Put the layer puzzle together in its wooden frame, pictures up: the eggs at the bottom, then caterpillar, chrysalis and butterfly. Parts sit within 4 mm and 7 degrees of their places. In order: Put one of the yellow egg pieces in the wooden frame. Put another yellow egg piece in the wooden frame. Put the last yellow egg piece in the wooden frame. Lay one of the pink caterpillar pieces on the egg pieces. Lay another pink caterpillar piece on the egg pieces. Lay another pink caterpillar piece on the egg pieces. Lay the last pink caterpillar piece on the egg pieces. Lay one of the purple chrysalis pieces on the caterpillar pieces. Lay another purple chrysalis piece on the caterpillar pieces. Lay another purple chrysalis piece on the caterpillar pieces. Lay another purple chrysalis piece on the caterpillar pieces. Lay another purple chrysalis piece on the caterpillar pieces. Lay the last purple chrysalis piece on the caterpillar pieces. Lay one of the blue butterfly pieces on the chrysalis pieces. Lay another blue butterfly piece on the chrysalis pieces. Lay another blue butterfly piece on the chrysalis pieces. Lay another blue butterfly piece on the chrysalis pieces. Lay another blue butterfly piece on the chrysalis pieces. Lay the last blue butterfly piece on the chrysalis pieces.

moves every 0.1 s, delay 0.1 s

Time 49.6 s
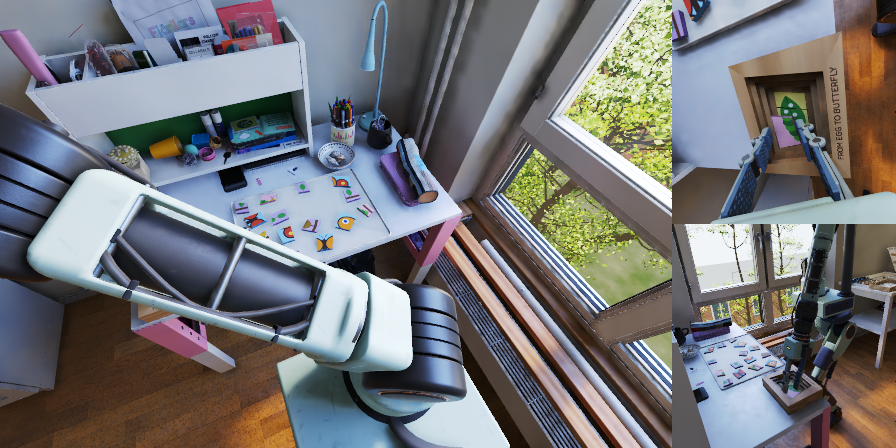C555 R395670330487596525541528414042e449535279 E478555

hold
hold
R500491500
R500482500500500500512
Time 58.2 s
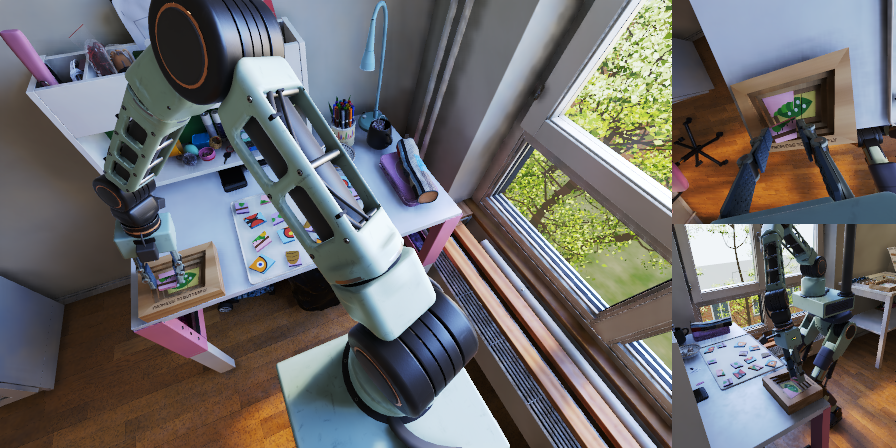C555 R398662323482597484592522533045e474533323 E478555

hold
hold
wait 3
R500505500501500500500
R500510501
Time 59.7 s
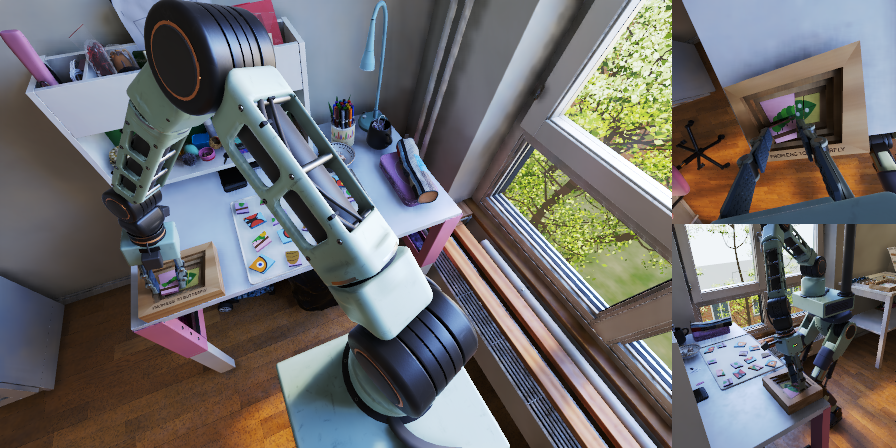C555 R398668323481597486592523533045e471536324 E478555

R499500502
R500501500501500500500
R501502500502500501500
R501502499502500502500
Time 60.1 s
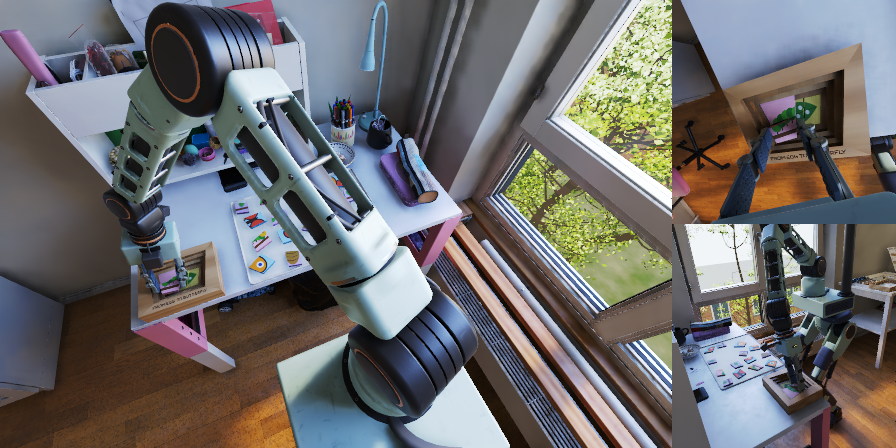C555 R397669324481597486592523533045e471537324 E478555

R501503499502500502500
R500503499502500501500
hold
R500501500501500500510
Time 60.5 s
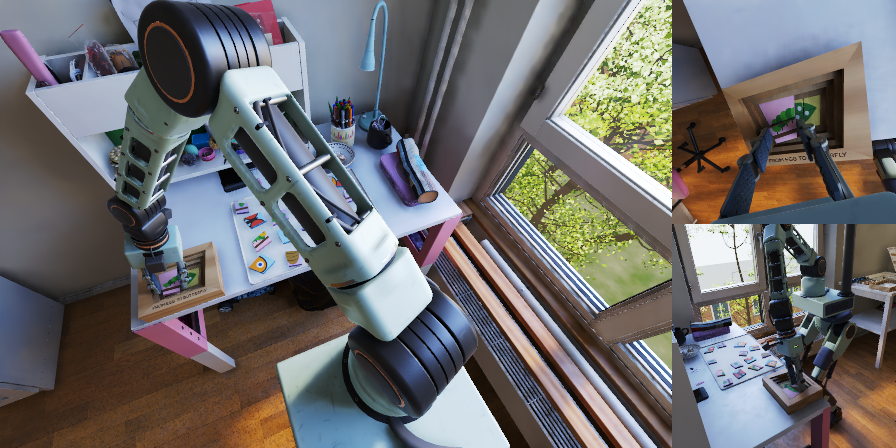C555 R398670323478597489591524534045e471536322 E478555

R500501500500500500505
hold
hold
R500500500500500500497
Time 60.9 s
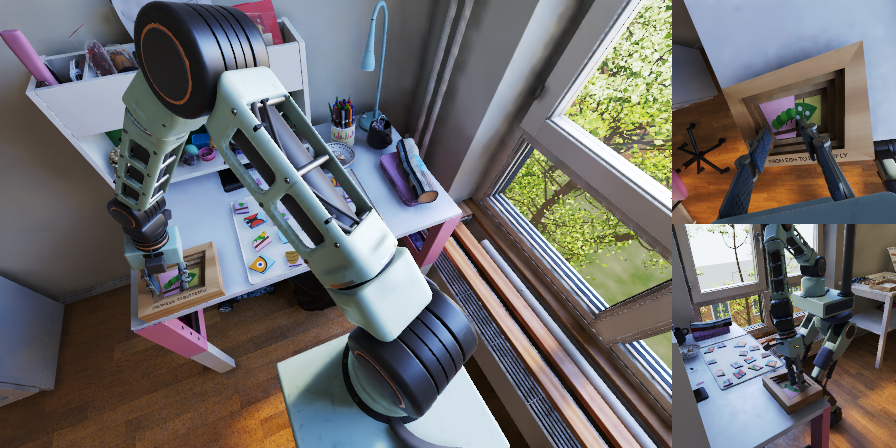C555 R398670323478597489591524534050e470536322 E478555

hold
R499500500
hold
R500500500
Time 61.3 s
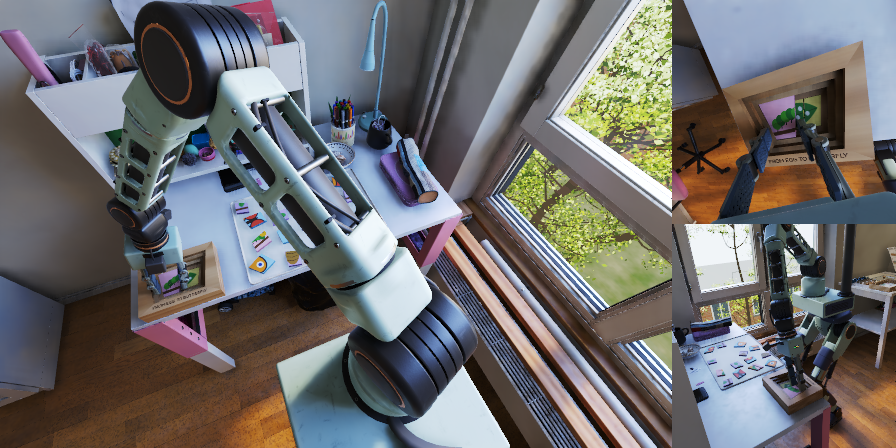C555 R397670323478597489591524534047e470536322 E478555

hold
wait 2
R500491500
R501483500
R502481501501499500500
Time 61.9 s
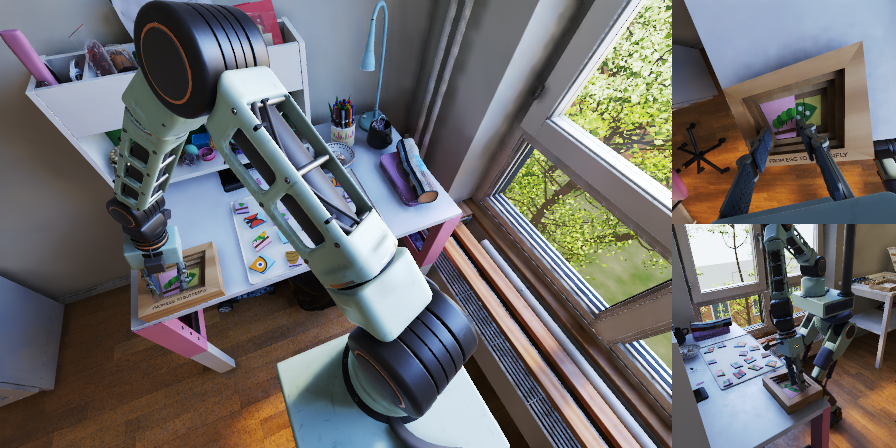C555 R397669323478597489591524534047e471535321 E478555

R504484503501496500500
R510491507500488499500
R517497513501479498500
R524500518502471497500
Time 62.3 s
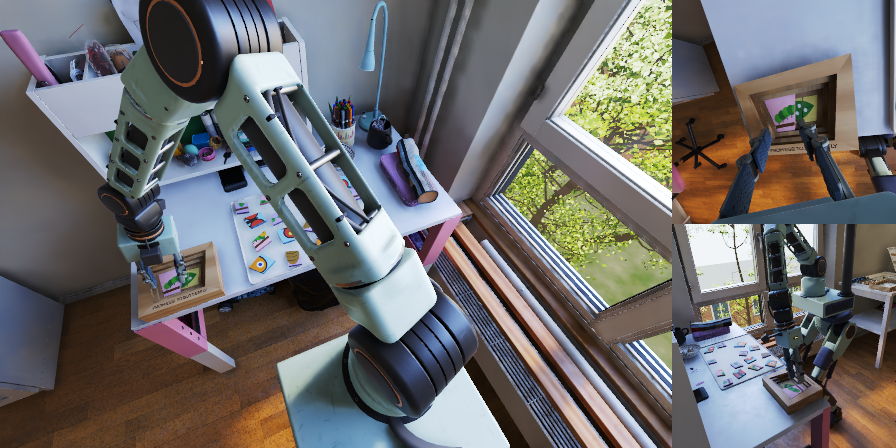C555 R400662325480597489588523541047e475531322 E478555

R528500520502466497500
R531501523503464497500e520510522
R531501524504463497500
R531500523504463498500
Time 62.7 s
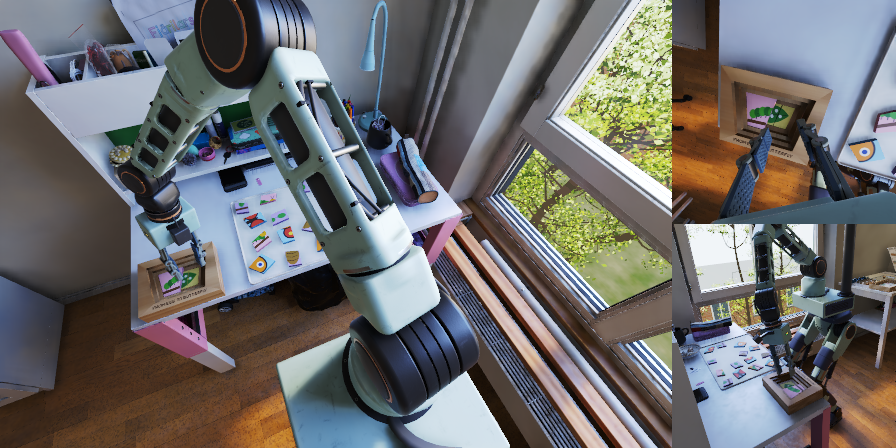C555 R411662333490598485559518579047e483534331 E478555

R531500523504462498500
R531500523504463499500
R531500523504463500500
R532500524504463501500
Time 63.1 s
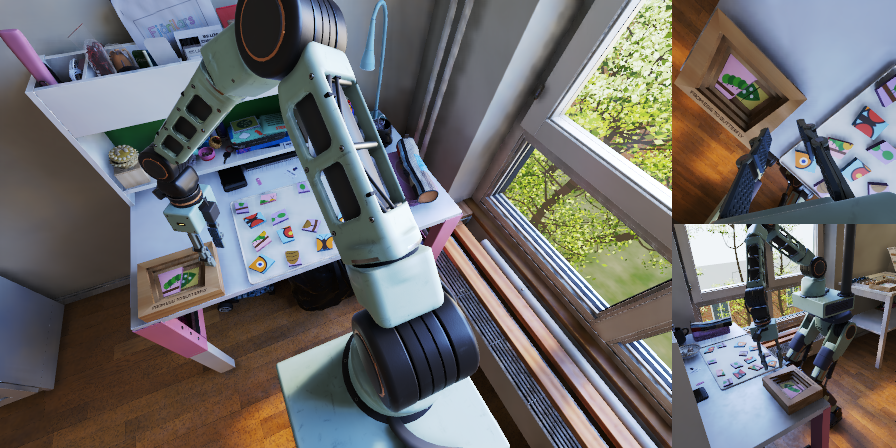C555 R425662344500599489509511599047e491535336 E478555

R530500523504463501500
R530501523504463501500e527499508
R529503522504464502500e529501509
R525508519503470502500
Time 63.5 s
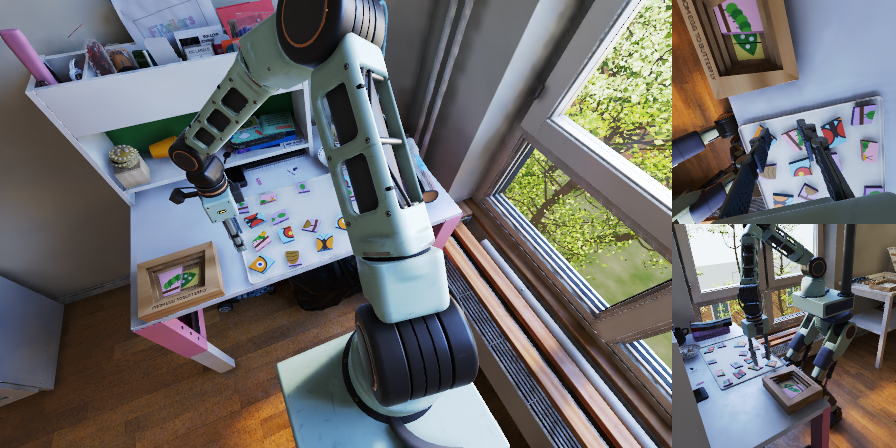C555 R438662354502600496455505589047e502535340 E478555

R518513514502477502500
R511513508501486501500
R505509504501494500500
R502505501
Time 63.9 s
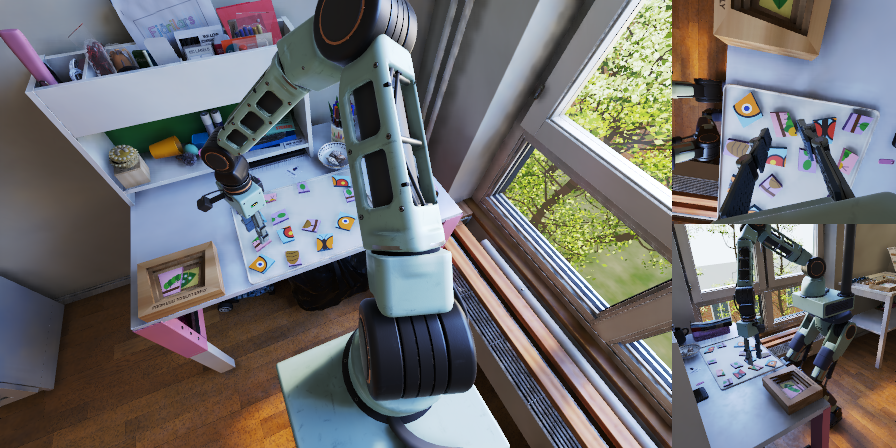C555 R447666360500600500426500568047e510537343 E478555

R500502500500500500500
R500500500
hold
hold
hold
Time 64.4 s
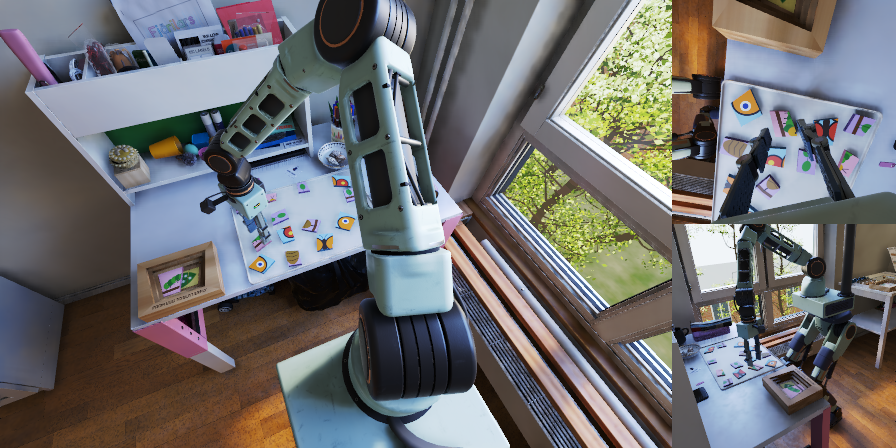C555 R447668361500600500425500566047e510538343 E478555

hold
R500504499
R500509499
R500514499
R500514499500499501500
R500510499
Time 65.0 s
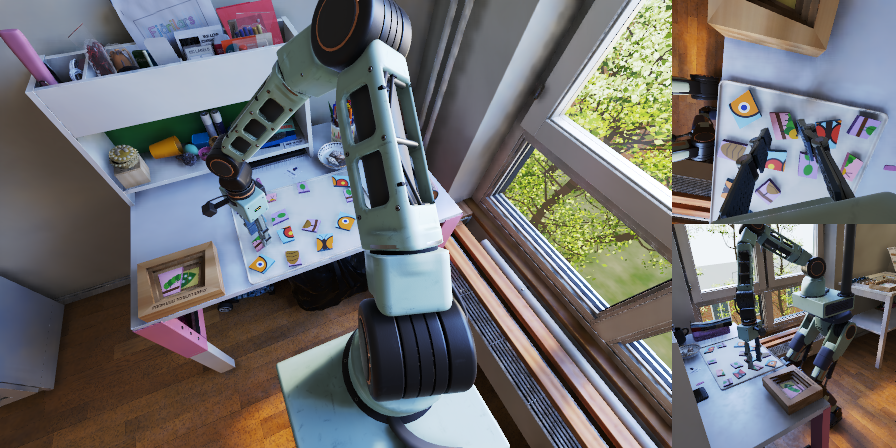C555 R447670360500600500425500566047e508539344 E478555

R500506499
hold
hold
hold
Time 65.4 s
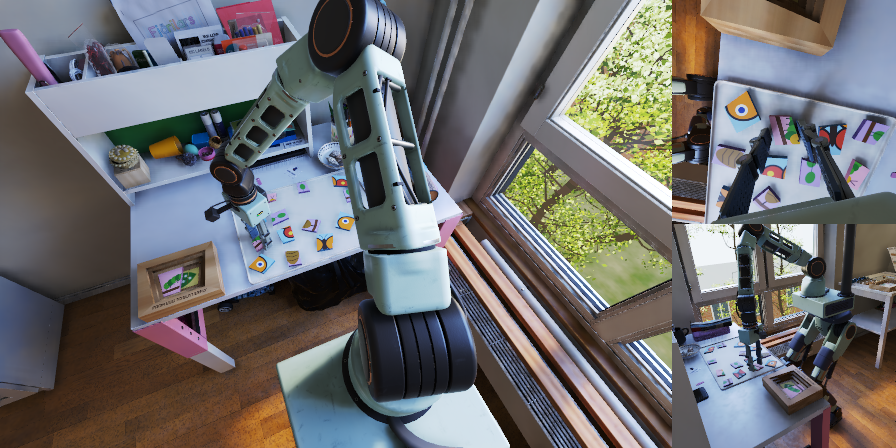C555 R447674360499600500425499566047e508541345 E478555

R500500500500500500489
hold
hold
hold
